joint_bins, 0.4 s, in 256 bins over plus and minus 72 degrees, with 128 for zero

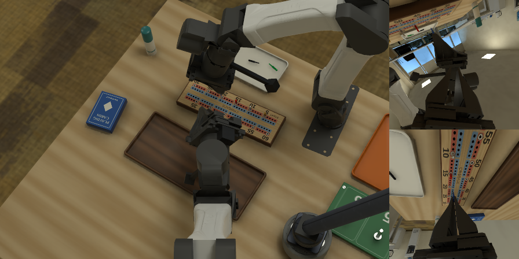R joints 17 -11 127 45 90 1, 305 -227 847, 31 9 -94, -27 96 1, 3. L joints 65 6 138 -48 91 -35, 290 -122 927, 44 -89 -10, 76 31 58, 13. Camera -51 372 2055, 27 -36 -89, -89 -45 -9

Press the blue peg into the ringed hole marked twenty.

126 131 132 123 128 124 0 128 128 128 128 128 128 46
